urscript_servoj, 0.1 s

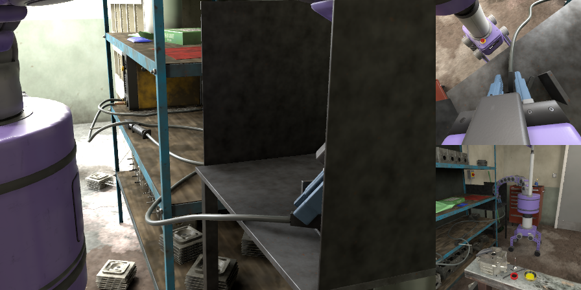R joints 42 27 -17 10 21 32 -161, 506 -98 150, -51 35 -79, 55 83 1, 29. Torso joints 37. Base. Camera 97 -697 470, 38 88 -28, 92 -40 -1
servoj([0.7305, 0.4664, -0.3022, 0.1667, 0.3593, 0.5554, -2.8060])
rq_move(177)
set_torso([0.037])
set_base([0.000, 0.000, 0.0000])

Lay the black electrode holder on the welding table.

servoj([0.7085, 0.4412, -0.2991, 0.1852, 0.4189, 0.5489, -2.7739])
rq_move(156)
set_base([0.000, 0.000, 0.0005])
